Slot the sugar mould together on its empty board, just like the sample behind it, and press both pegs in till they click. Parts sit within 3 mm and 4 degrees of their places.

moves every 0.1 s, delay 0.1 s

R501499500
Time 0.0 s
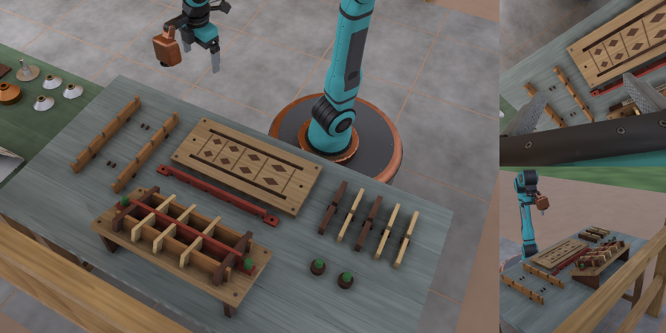C553 R469714498500600500570500429110

R497505498
R490513495500499500460
R478528490500497500460
R467541486500494500460
R459552482500492500500
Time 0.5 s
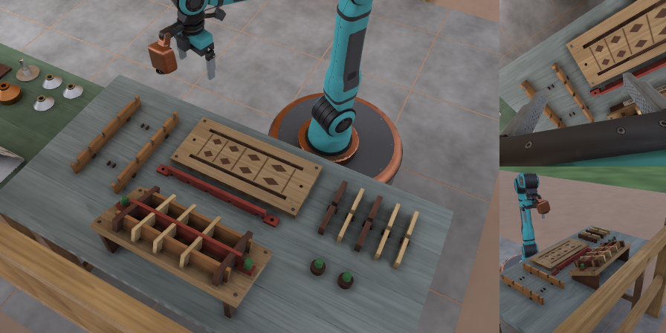C553 R462722495500600500572500431110

R455557480500491500500
R453559479500490501500
R453560479500489501460
R453560478499489501463
R453559478499489501500
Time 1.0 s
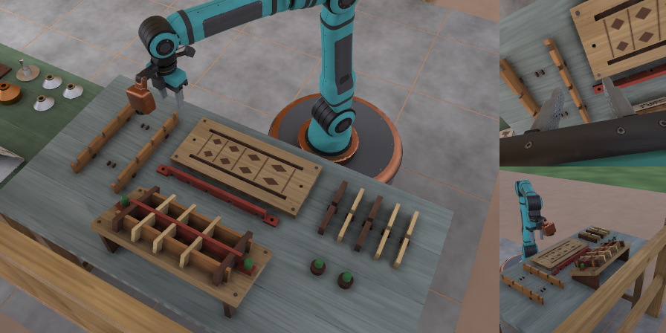C553 R441749486501600500582500443036

R453558479499491501500
R455556480500493501500
R462548483500495501500
R471537487
R483521492
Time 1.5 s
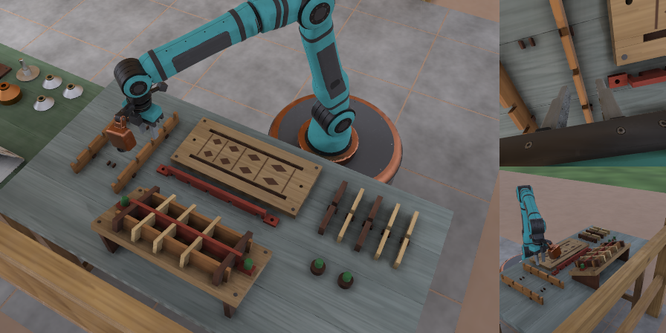C553 R422773477500600500588500452037

R492509496
hold
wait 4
R502498500
R503498500
hold
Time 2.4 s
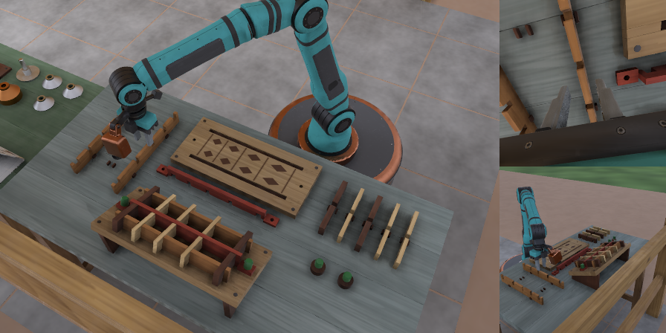C553 R420775476500600500588500452037

R502498500
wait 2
R501501500
R501512500
R500525500
R500532500
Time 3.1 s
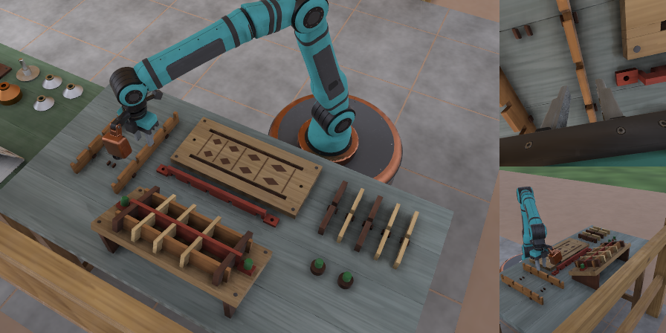C553 R420777476500600500588500452037

R501529500
R502519501
R502509500500500500500
R501503500
hold
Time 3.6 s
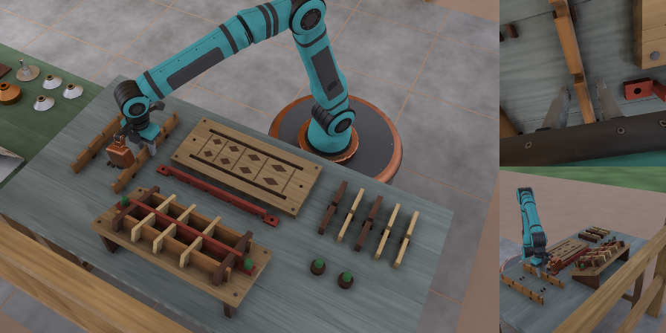C553 R420788476500600500588500452037

R501499500500500500463
hold
hold
hold
R501498500
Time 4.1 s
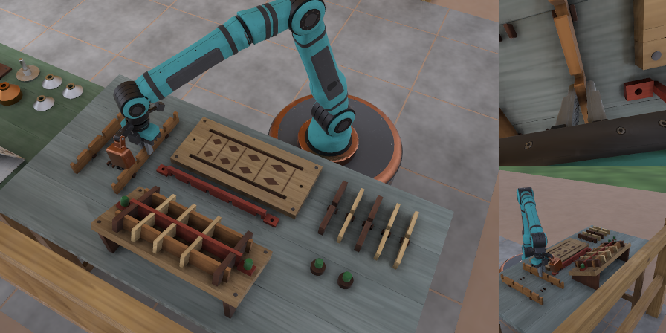C553 R420788476500600500588500452011

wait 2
R501486500
R503473501
R513458506500496500500
R527453513500490500500
R545461523499479501500
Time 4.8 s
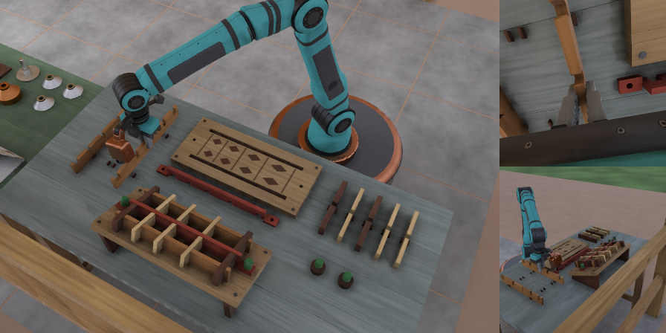C553 R424777478500600500590500457011

R560476529498469502500
R570490527498461503500
R573496519498457503500
R572498509498454503500
R571499501498453503500
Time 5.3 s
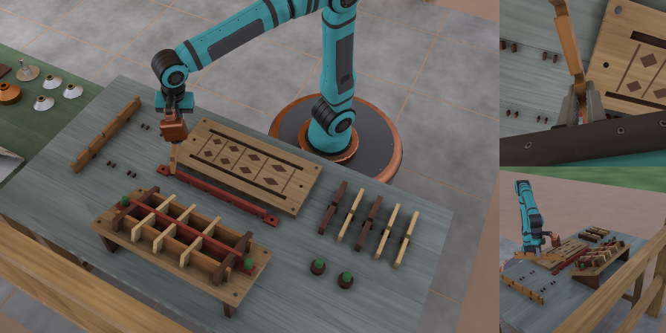C553 R452771488496600496599504513011

R571499495499453504500
R572499490499454505500
R575499485499456505500
R576500482499458505500
R575503481499466504500
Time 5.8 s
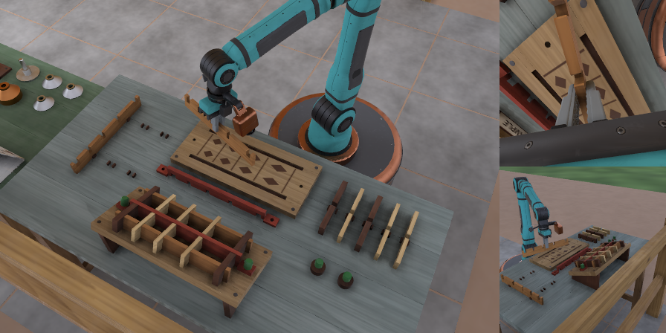C553 R484771483493599491566512574011

R570506483499475503500
R554511487499486501500
R536514491
R517511495
hold
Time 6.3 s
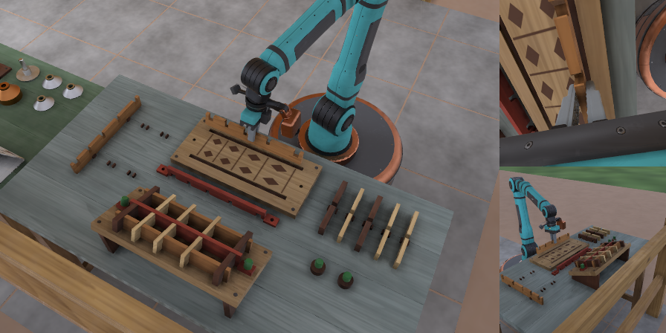C553 R506776478492599489547514587011

R502500500
hold
hold
R501505501500500501500
R501511501
R501514501
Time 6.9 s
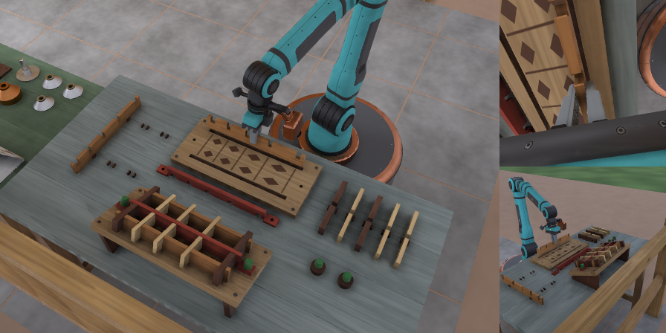C553 R506778478492599489547514587011

R501513501
R501508501
R501505500
R502502500
R502501500
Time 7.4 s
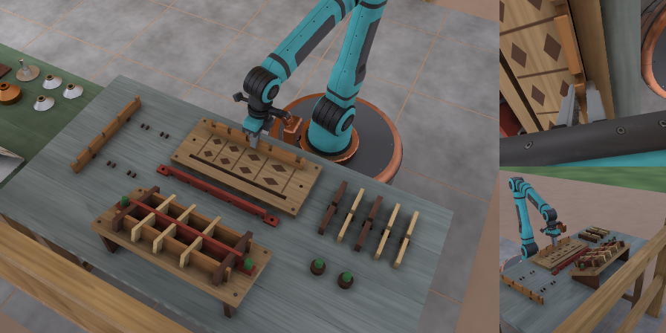C553 R507782478493599488547514587011

R503501501501501500500
R503501501503500499500
R502502501505500497500
R501504500508500496500
R500504499509500495500
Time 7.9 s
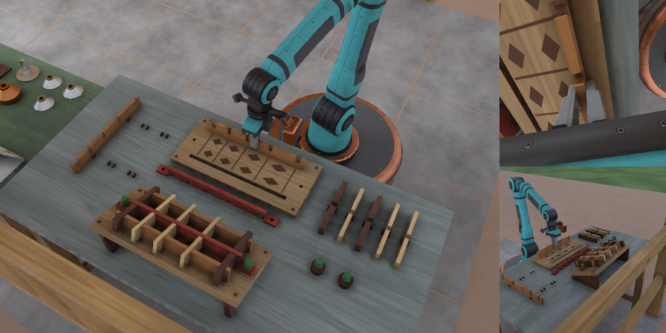C553 R507783478495600492548509587011

R500503499509500496500
hold
R500500500
hold
R500500500500500500500
hold
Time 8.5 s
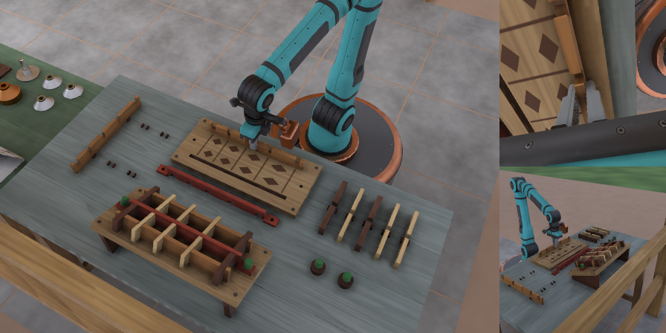C553 R507784478499600500548500588011

hold
R501499501
hold
hold
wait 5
R501499501500500500522
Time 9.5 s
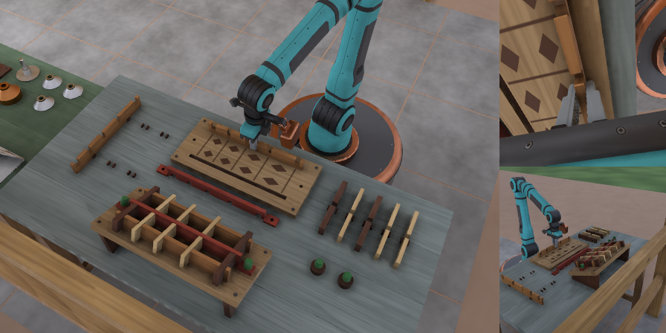C553 R507784478499600500548500588011

hold
hold
R500499500
hold
R500492500
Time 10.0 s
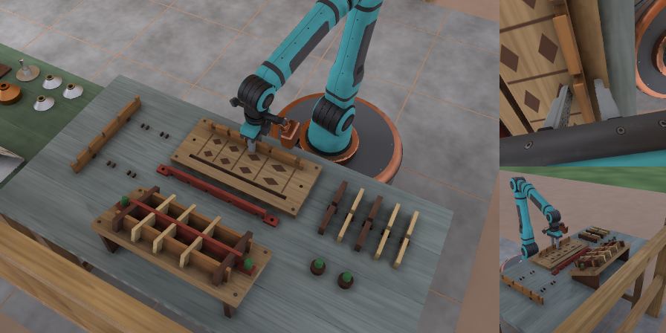C553 R507784478499600500548500588033

R500482501500500500503
R489474504500503500500
R470472510500508500500
R450478515500515500500
R437485519500521500500
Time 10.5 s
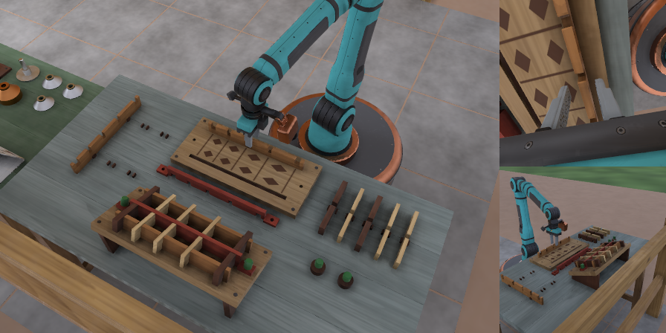C553 R500775479499600500553500585036

R430492521500526500500
R427496522500530500500
R426499521500533501500
R426499520500536501500
R425499517501537501500
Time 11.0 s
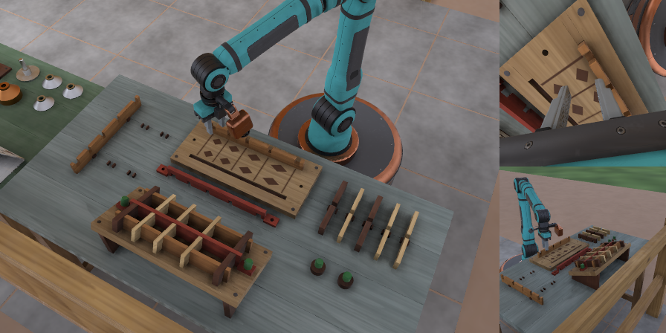C553 R469772488500600500583500555036

R425499515501538501500
R424500512500538501500
R424500510500537501500
R424499507500536501500
R424499505500534501500
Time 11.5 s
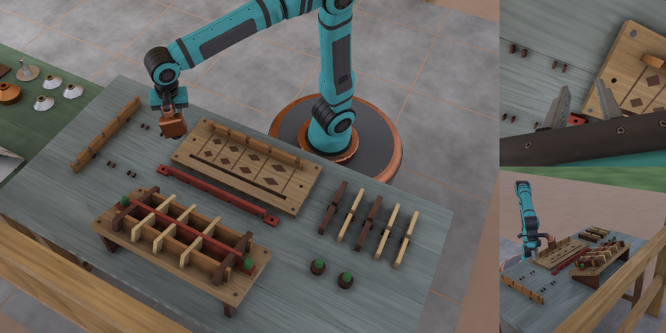C553 R435772494501600500600499501036

R424499503500531501500
R424500502500528501500
R426502501501523501500
R430503501501517501500
R441505501500510501500
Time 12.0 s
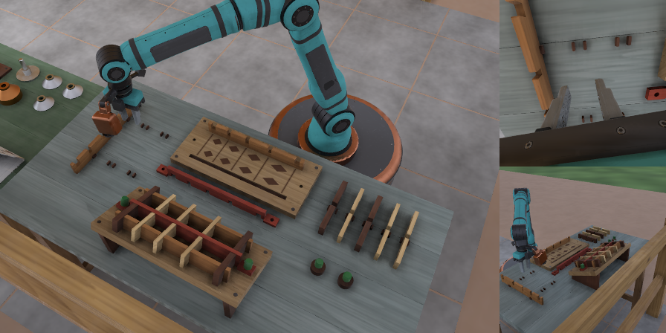C553 R402773495501600500591499458036

R456507501
R474506500500501501500
hold
hold
hold
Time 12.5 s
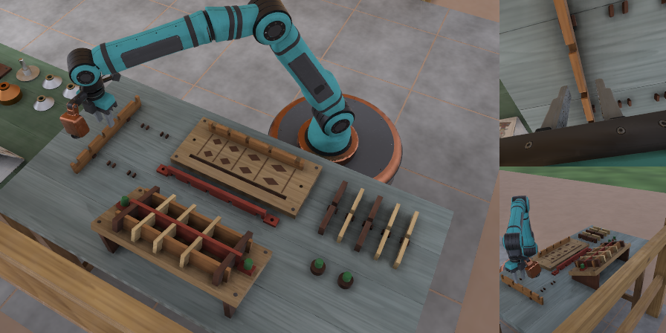C553 R386775495500600500588500453036

hold
R501501499
R499512499
R497524500500501500500
R497531500
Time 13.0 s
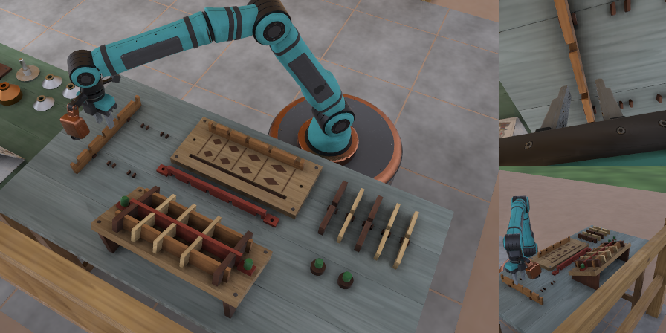C553 R385779495500600500588500453036

R499528500
R501519500
R502509500
R501503500
R501500500
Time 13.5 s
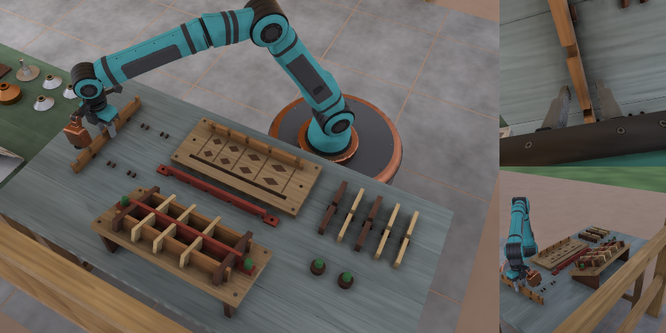C553 R385788495500600500588500452036

hold
R501498500500500500464
R501498500
hold
hold
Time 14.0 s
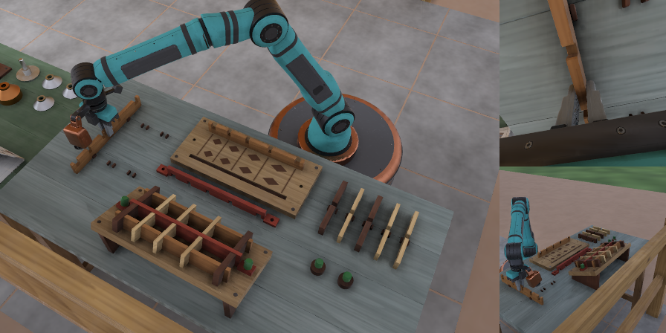C553 R385788495500600500588500452011

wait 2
R502488500
R504476499
R513462495500503501500
R526456490500507501500
R544461482501514500500
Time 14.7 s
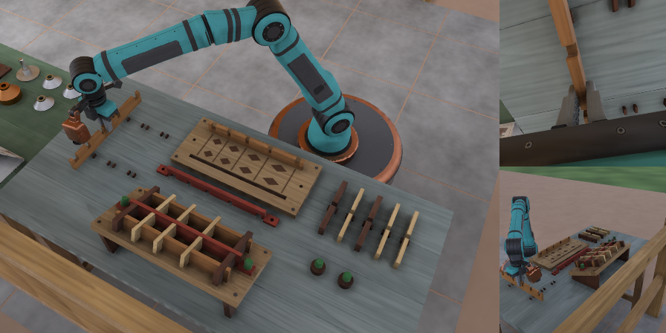C553 R388778494500600500586500449011

R559473476501521499500
R568486472502527499500
R571492471502531499500
R571495471503534499500
R571497471503536499500
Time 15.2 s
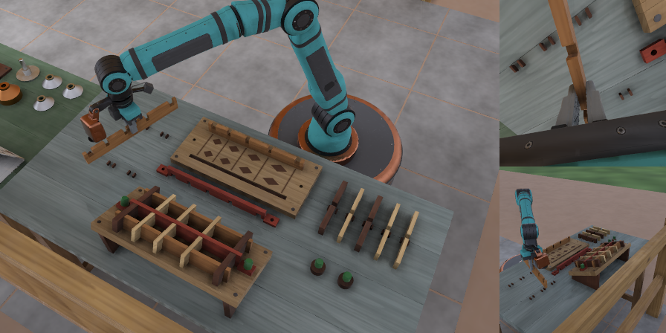C553 R417771482501600503558502419011

R571498471504538499500
R571498471504539500500
R571498471504539500500
R572498471504538501500
R572498471504537501500
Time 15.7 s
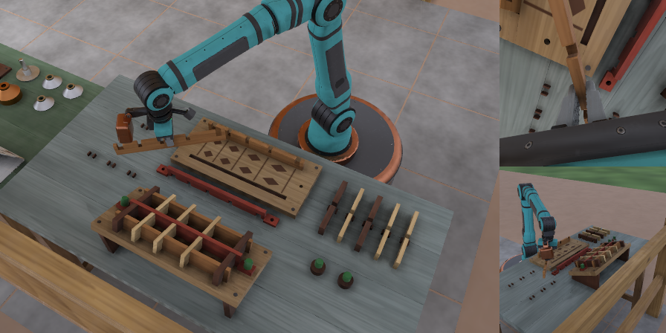C553 R448771469504600507503507400011

R571498471504535501500
R571499471504531500500
R570501471504527500500
R568504472503520500500
R562506474502513500500
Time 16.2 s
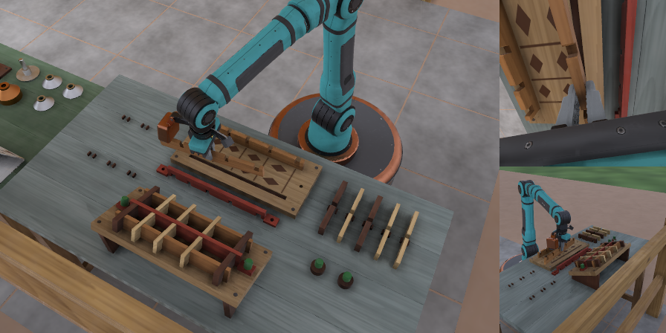C553 R479772456507599511457513410011

R547511481
R530513488
R514510494
hold
hold
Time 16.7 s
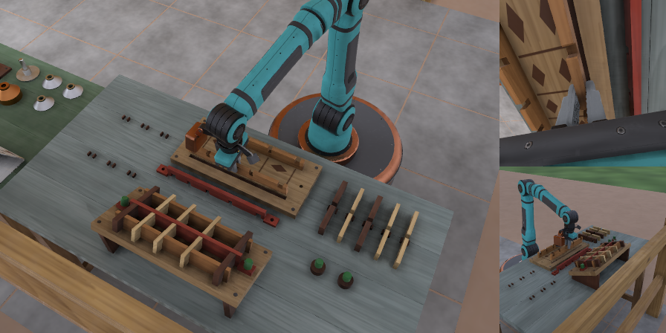C553 R492776451508599512453514413011

R500499501
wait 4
R500499501
hold
hold
R500504501
R500510501
R500514501500501500500
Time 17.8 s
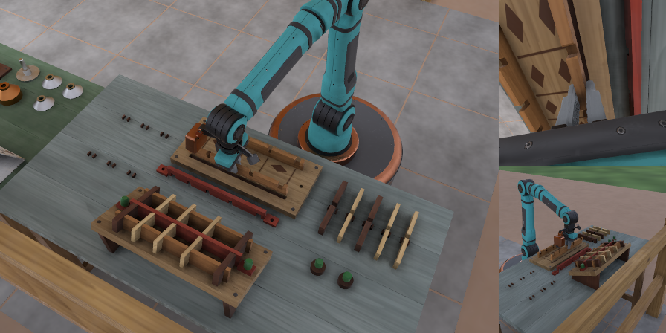C553 R492778451508599512453514413011

R500512501
R501508501
R500504501
R499501501
R498501501499500500500
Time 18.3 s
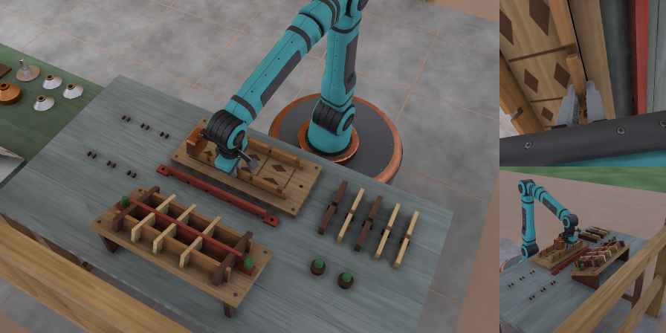C553 R492782451507599512452514413011

R498501501499500501500
R498502500498499502500
R499503501495499503500
R500504501492500505500
R501503502491500505500
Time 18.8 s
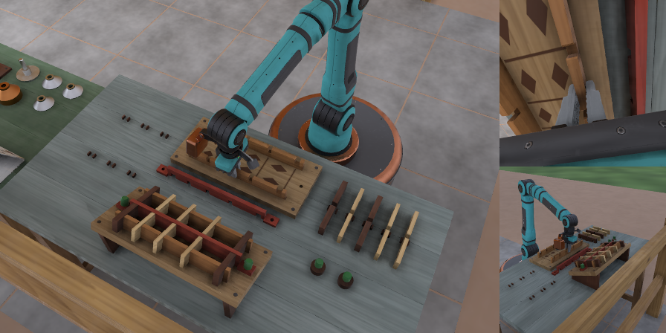C553 R492783451504600507452508412011

R501501502492500505500
R501500502495500503500
hold
hold
hold
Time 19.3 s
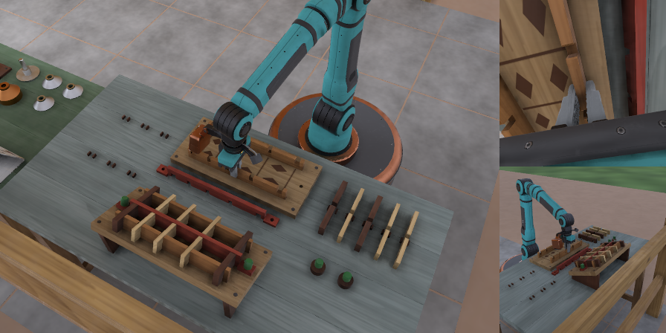C553 R492783451500600500452500412011

R500498501
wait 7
R501499501500500500522
hold
hold
hold
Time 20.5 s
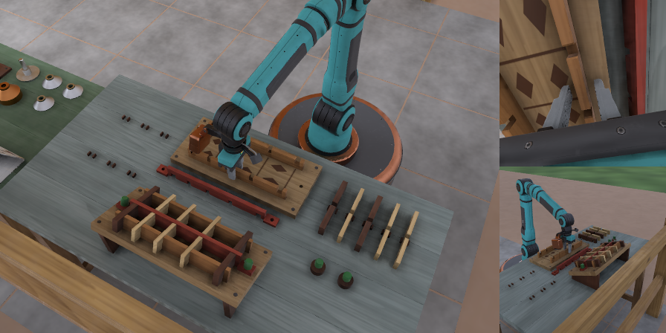C553 R492783451501600500452500412033

R500496501500500500503
R500487501500500501500
R506477499500498501500
R525472491500488500500
R546474483500477500500
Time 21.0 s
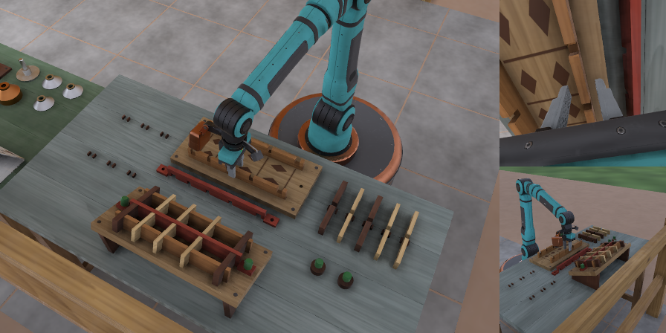C553 R494777451500600500456500410036

R560482477500465500500
R565490475500457500500
R563495476500453500500
R560498477500452499500
R559499478500452499500
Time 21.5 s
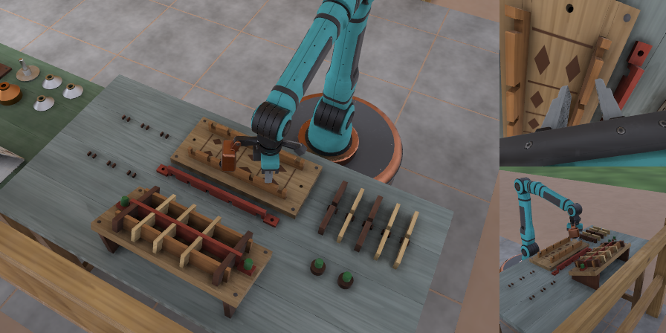C553 R521773440499600500517501401036

R559500478500452499500
R562500477499452499500
R564501476499453499500
R567503474500458499500
R565506475500467499500
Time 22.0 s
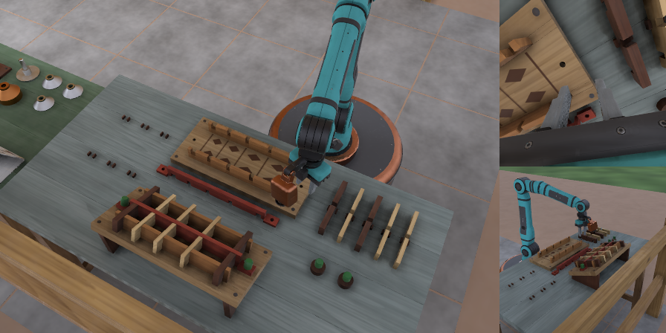C553 R548773429499600500578501437036

R552510480500480499500
R536511487
R519509494
R508504498499500499500
hold
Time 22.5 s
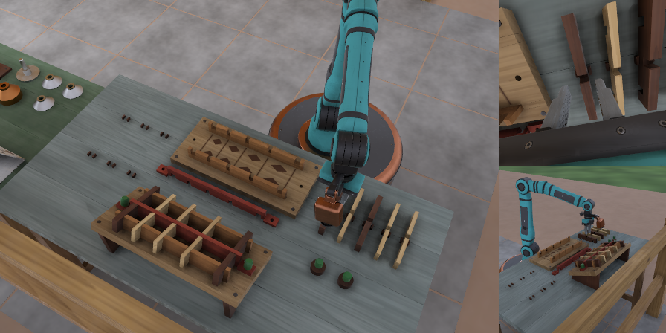C553 R564777423499600500588501452036

hold
R500501501
R500512502
R500524503
R500530503
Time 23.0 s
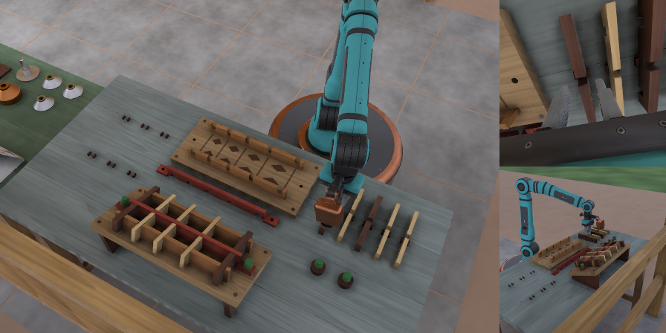C553 R564781423500600500588500452036

R500528502
R500519501
R500510501
R500503502
hold
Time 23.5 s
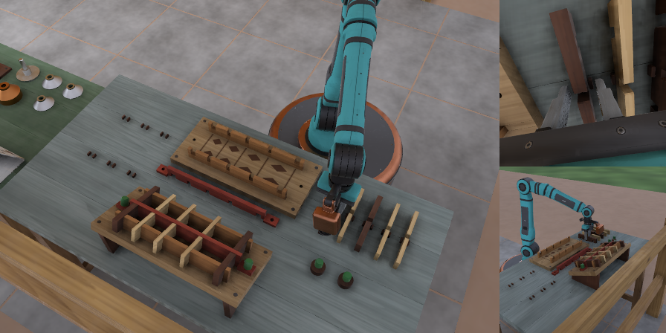C553 R564790424500600500588500452036

hold
R500499501500500500464
hold
hold
hold
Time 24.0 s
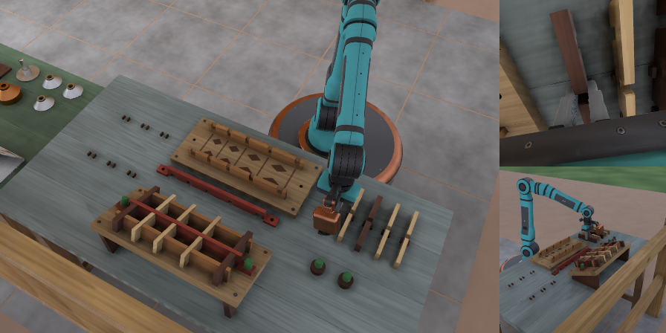C553 R564790424500600500588500452016

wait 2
R500486501
R499472502
R489456509
R476450519
R458456531
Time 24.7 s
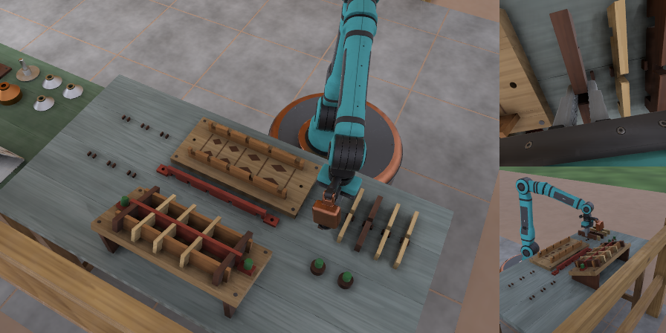C553 R560777426500600500588500452016

R446469541
R439482545500501500500
R441490545
R453500535
R468508525
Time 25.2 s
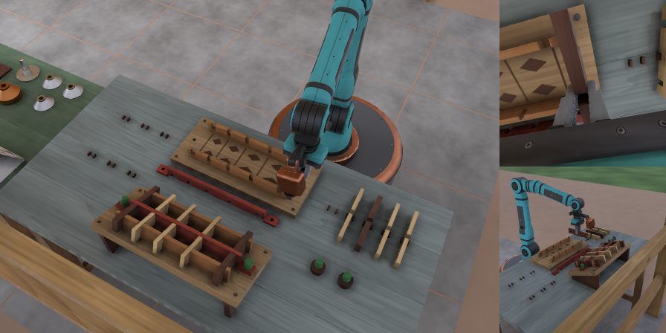C553 R536769443501600499587498451016

R483509513
hold
hold
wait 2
R501501501
R500504502500500501500
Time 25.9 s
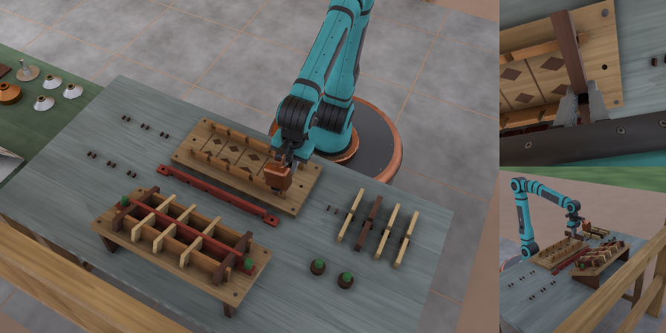C553 R532772446500600500587500451016

R500505502
R500506501
R501505501500500500500
R500506501
R500505501
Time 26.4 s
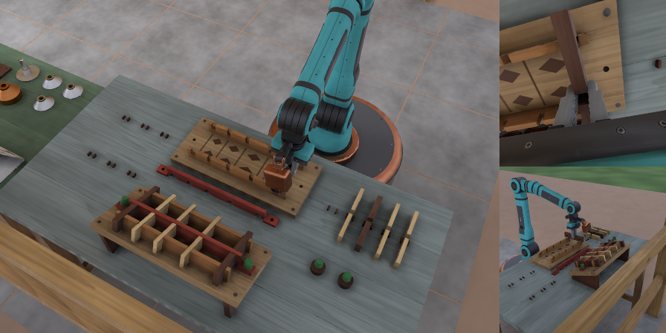C553 R532775447500600500587500451016

R500506501
R501506501
R501506501
R500505501
R500505501
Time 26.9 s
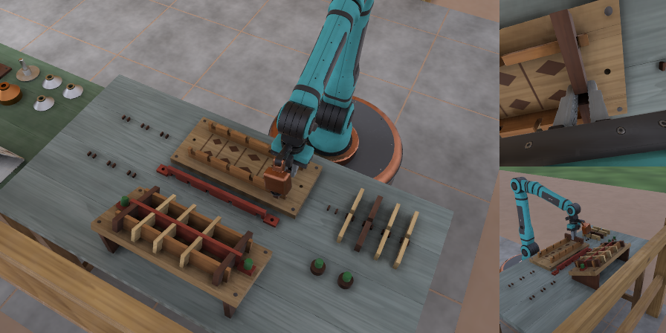C553 R532778447500600500587500451016

R500505501
R500506501
R500506501
R500507501
R500506501
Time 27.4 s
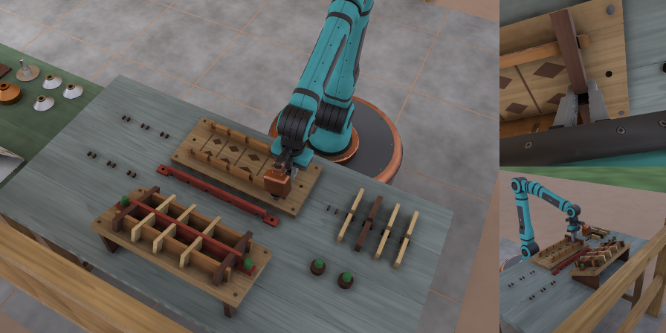C553 R532781447500600500587500451016

R500506501
R500506501
R500505501
hold
hold
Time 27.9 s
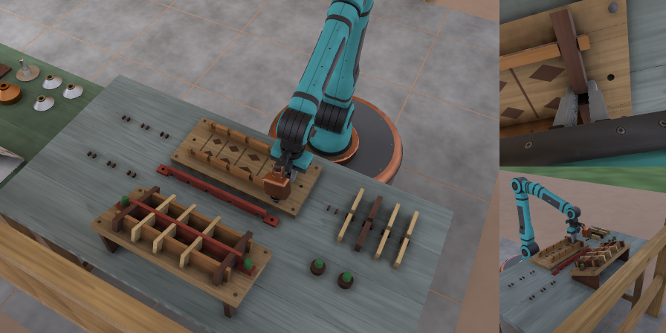C553 R532784447500600500587500452016

R500500501500500500517
hold
hold
R501499501
hold
R501492501
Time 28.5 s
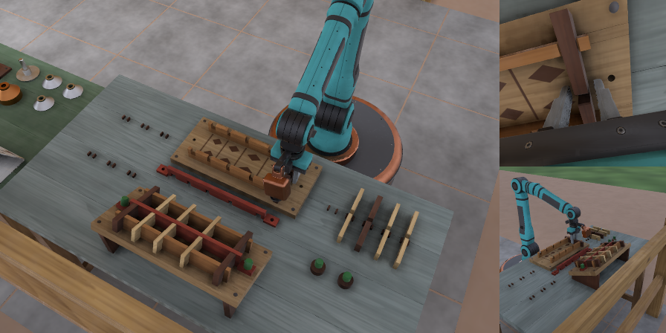C553 R532784447500600500587500452033

R501481501500500500504
R507467499
R516456496
R534460491
R551472486
